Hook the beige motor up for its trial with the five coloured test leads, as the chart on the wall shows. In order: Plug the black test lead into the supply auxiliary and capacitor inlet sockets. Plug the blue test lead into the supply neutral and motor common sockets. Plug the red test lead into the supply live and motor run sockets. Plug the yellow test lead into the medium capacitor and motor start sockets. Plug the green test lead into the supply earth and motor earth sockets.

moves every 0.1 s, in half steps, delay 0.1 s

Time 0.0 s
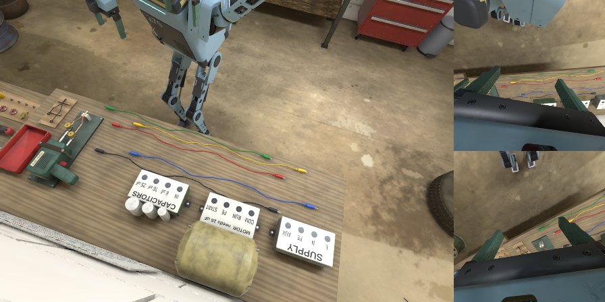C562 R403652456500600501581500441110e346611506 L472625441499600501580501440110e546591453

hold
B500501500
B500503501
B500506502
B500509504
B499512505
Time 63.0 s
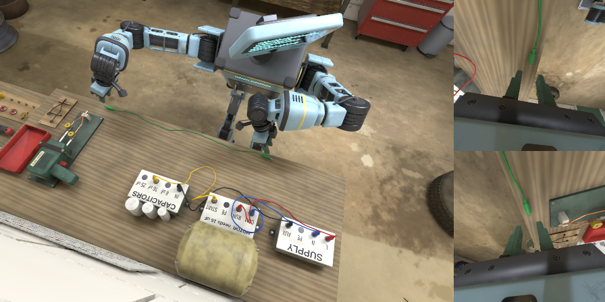C562 R386705417463592512468500405029e410675484 L558705360536592483540501592029e615651368

L502508501
L500500500500500500500
hold
R501504498 L498504499500498500500
R499522497500498500500 L499524497500492500500
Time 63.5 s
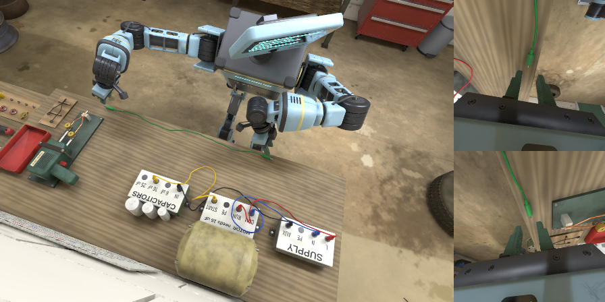C562 R385707417462592513468500405029e410676484 L558707361537591484541499591029e615651368

R498544496500496500500 L501546494500488500500
R498556496 L502556497500490500500
R501558498 L501556498
R500544500 L500542500
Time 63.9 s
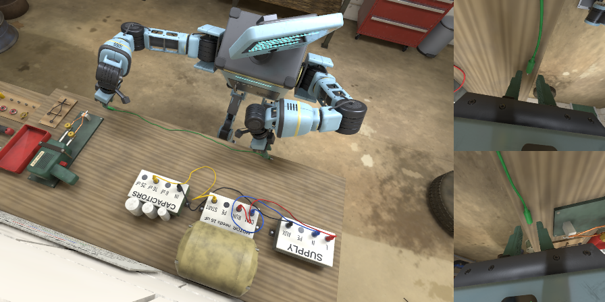C562 R385715416462592512470500405029e410679485 L558715360539591486535499594029e614655366

R500528500 L500528500
R500514500 L500516500
R500506500
R500506500 L500506500
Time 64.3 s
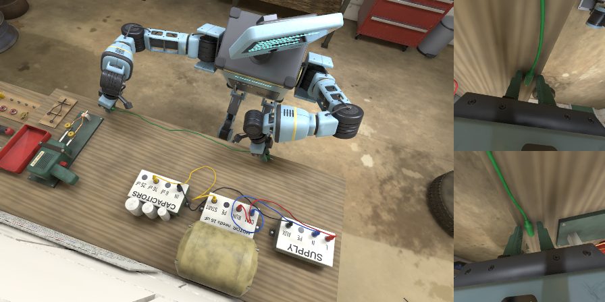C562 R385722417462592512470500405029e410680486 L558721360539591486534499594029e613658365

R500506500502500501471 L500506500500500500471
hold
hold
R499506495498500499500
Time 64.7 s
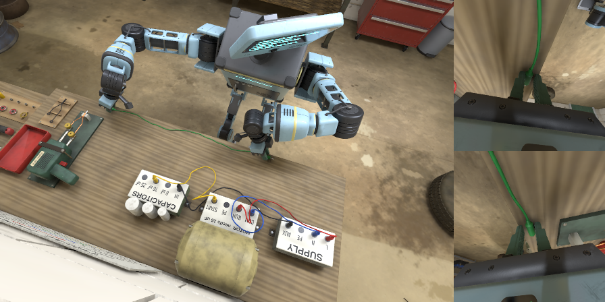C562 R385722417461591513470501405015e410681486 L559721361539591486534499594013e613658365

hold
hold
R500484496 L499494495
R501456494 L500482493499500502500e505482508
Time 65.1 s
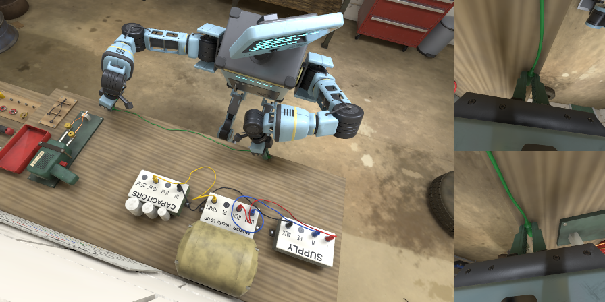C562 R385722417461591513470500405012e410681486 L558721361539591487534499594012e613658365

R509420493498500499500 L504462493498498503500
R520396493497502498500 L507448492496494507500
R537384485488510493500e506456474 L509446484493488517500
R551386472479518488500e511440477 L509452477487482525500
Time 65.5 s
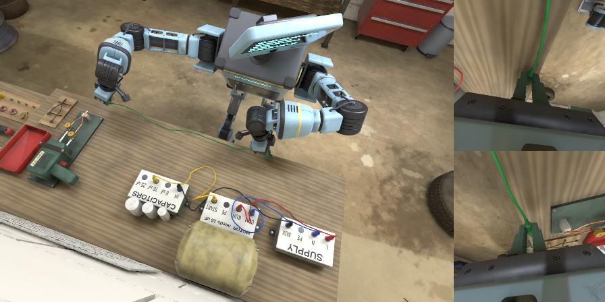C562 R387706415462592511469499405012e410677483 L559714359536592486532502595012e616654367

R566392462473522486500e515434474 L510456471487478530500
R578400458470524484500e518438473 L515460467486476531500
R588412450468524483500e517452468 L515464462483474532500
R596424443470524484500e515466458 L517470459484474530500
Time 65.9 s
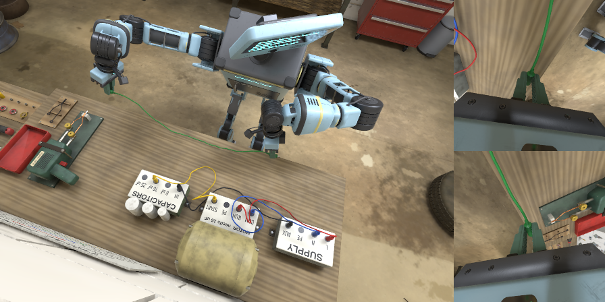C562 R401683408472596498454485412012e413663478 L561704353519596481515516598012e628651370

R602436437470524484500 L517472455486476531500
R606446435469526482500 L519476453486478531500e556526507
R610454432469526482500 L519478453484476530500e554538504
R611462431468524483500 L520482451484476530500e549532508
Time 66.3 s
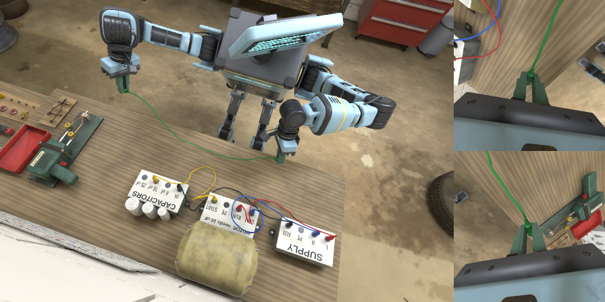C562 R423668394482596480436473428012e417656468 L565698343501596472491528596012e640654372

R611470426468524483500e522486448 L521484449484476530500e547522514
R611478426468526483500 L519486448483476532500e546520516
R610486423468526483500 L518490446485476533500
R611490422466524482500e530494437 L520490447486476531500
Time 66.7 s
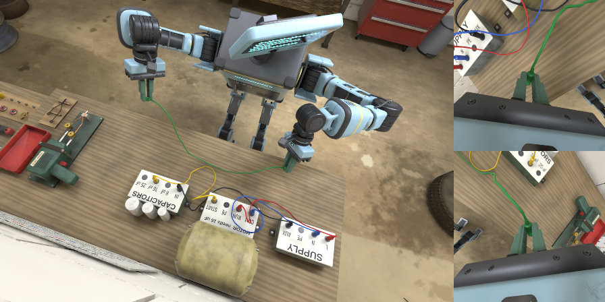C562 R447661378487591461421467449012e422651457 L570694332485590460466534588012e651660375

R610498421466524482500e533500431 L520492447484476530500
R606504419468524483500 L518494446483476532500
R604510418468526483500 L518496446485476533500
R604516418468526483500 L519498444486476531500
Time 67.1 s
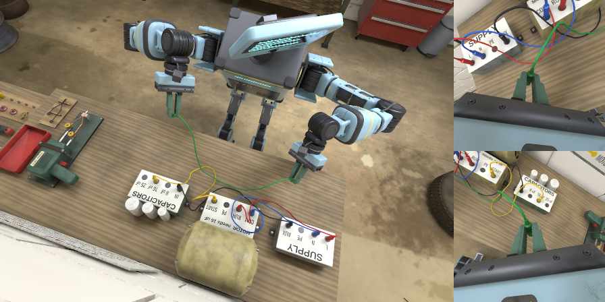C562 R471660361489581442409468473012e430649443 L574693320474580446443532576012e659665377

R598522416468524483500 L517498443484476530500
R593530413468524483500 L516500442483476532500
R589538413468526483500 L515502444483476532500
R582546412468526483500e575518433 L515504444486476531500
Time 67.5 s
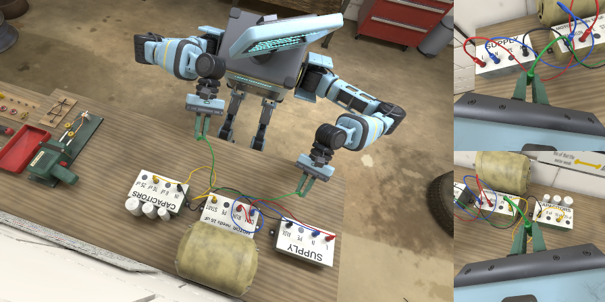C562 R493665343485567427403476498012e443650428 L578692308468566432424524560012e663671379

R574554409466526482500e575528435 L512504444486476531500
R564562408467524485500e577542436 L510506443484474530500
R548574410469524486500e577546444 L506510446485476529500
R535582414473522486500e571550454 L503514448487482525500
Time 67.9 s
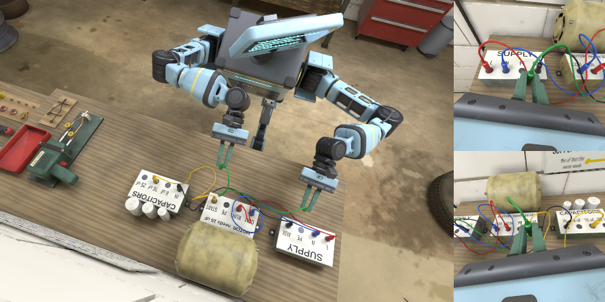C562 R511676323478550416403491520012e460656413 L581694295469550420410510542012e664676379

R518578427483512493500 L499514455492488518500
R502568441492506498500 L496512463495494509500
R491552460 L495510474e486500489
R490538473 L495510481e489494491
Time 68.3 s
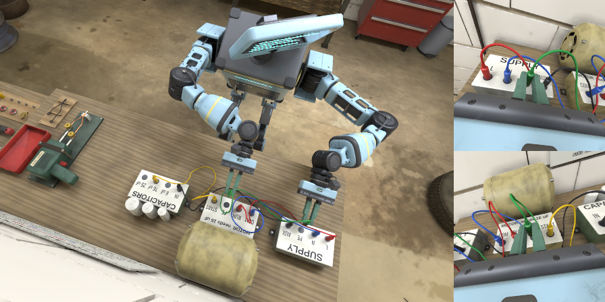C562 R516693307472541413405500531012e473667405 L582697285471541414405500532012e661681376

R494518487 L499506490500498500500e493496496
L499502497e497500498
R497500501 Le498500499
hold
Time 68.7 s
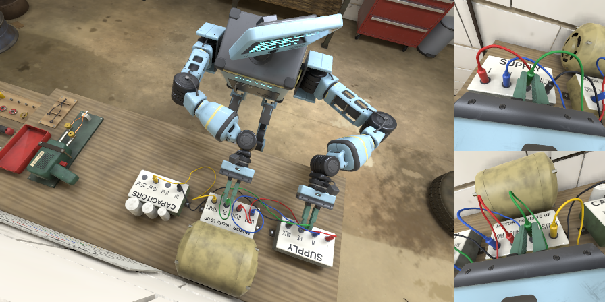C562 R515698304472540413405500531012e474670404 L581698282472541413405500531012e659680375

hold
R500500500
R500502500 L500504500
R500508500 L498508499
R500514500 L498512499
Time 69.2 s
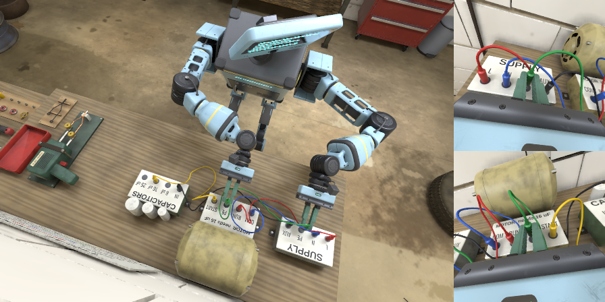C562 R515698304471540413405500531012e474671404 L581698282472541413405500531012e659680375

R500518500 L498516499
R500520500 L499520502
R498522499 L500524500
R498528499503500499500 L501530498503500499500
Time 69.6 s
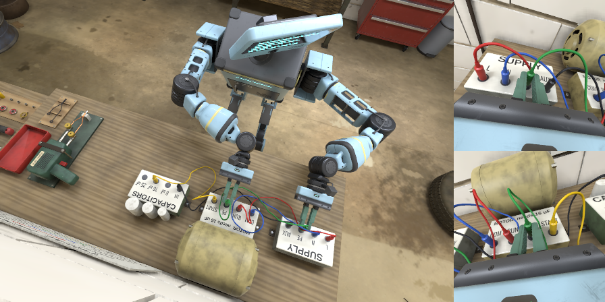C562 R515701304471540413405500531012e474672403 L580701283471540413405500531012e659682374

R498532499505500499500 L501534498505500499500
R499538497 L501538498508500498500
R498542496510500499500 L500544496
R498538496 L500546496
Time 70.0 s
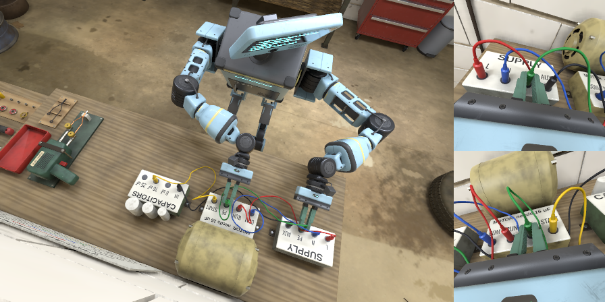C562 R515704304472538412405501531012e474674403 L580703283471538412405500532012e659683374

R498538496
hold
hold
R498526499 L499526497
R498514499507502500500e501492503 L501516498506500497500
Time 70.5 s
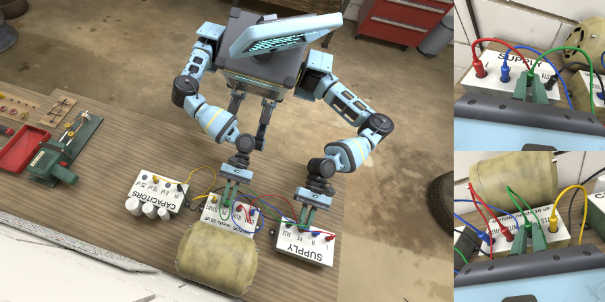C562 R515704304472539412405501531012e474675403 L581704283471539412405500532012e659684374

R498508499 L501508498
R498502499503500499500 L501504498
L500502500503500499500
hold
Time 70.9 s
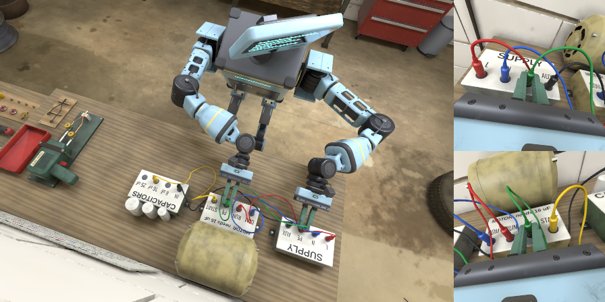C562 R515704304472540413405501531012e474673403 L580704282471541413405500532012e659683374

hold
R498500499502500501514 L500502500500500500514
hold
hold
R500500500
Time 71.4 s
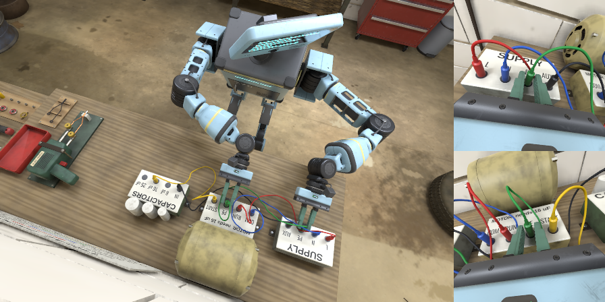C562 R515704304472541413405500531026e474673403 L581704282471540413405500532026e660683375

hold
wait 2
R505494512 L505494512
R509486528 L510486527
R515472546 L516472544
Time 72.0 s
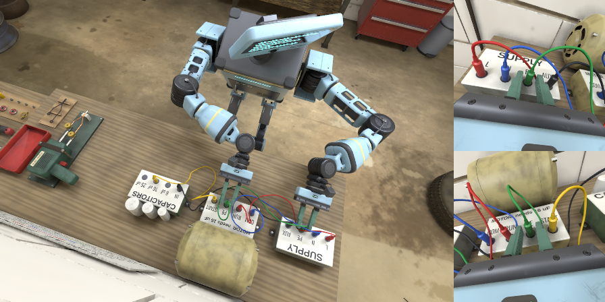C562 R515703305472541413405500531026e473672404 L581703283471541413405500532026e660683375

R519460555 L518460557
R520448561e492480505 L522448562e533478531
R521438563e493450517 L522438562
R518430560 L521430559
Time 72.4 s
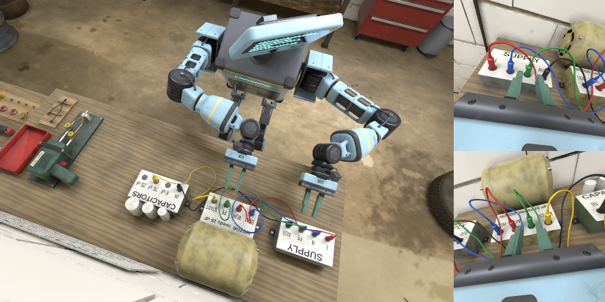C562 R519695316472541413405500531026e470668406 L585695295471540413405500532026e667680381

R519422555500500500534 L519426555501500498534
R516428547 L515428546
R511434537 L511434537
R508450526 L508450526
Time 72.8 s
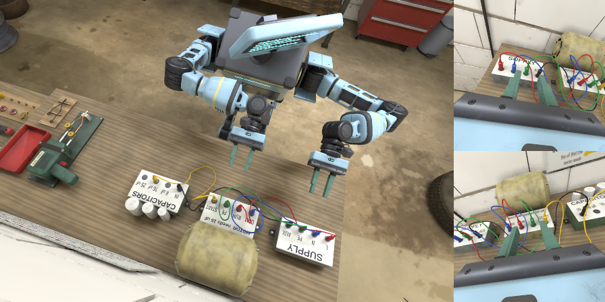C562 R523679328472541413405500530049e469656410 L589679306471541413405500532040e672676386

R506466517 L506464517
R503482506 L503482506
hold
hold
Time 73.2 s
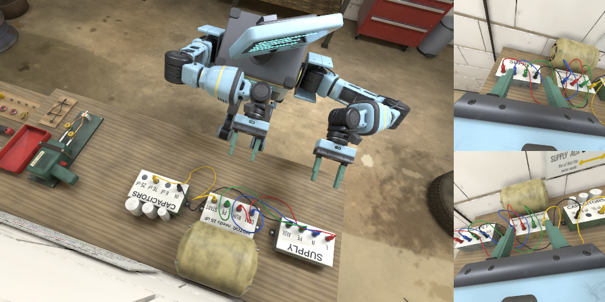C562 R524671332472541413405500531060e470652412 L590670311471541414405500532060e673674387

R500502500
hold
hold
hold
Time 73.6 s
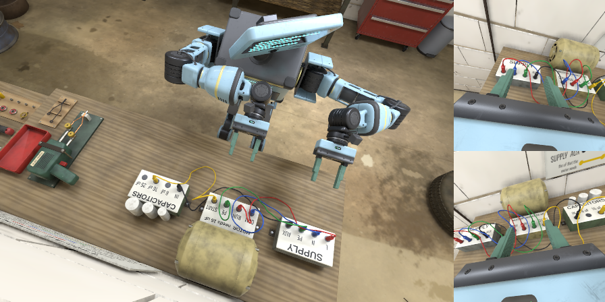C562 R524671332472541413405500531060e470652412 L590671311471541414405500532060e672674387

hold
hold
hold
hold
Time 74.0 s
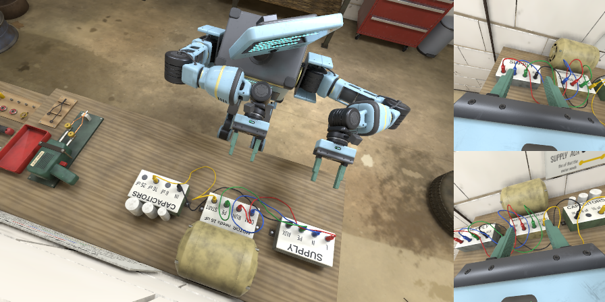C562 R524671332472541413405500531060e470652412 L590671310471541414405500532060e672674387

done
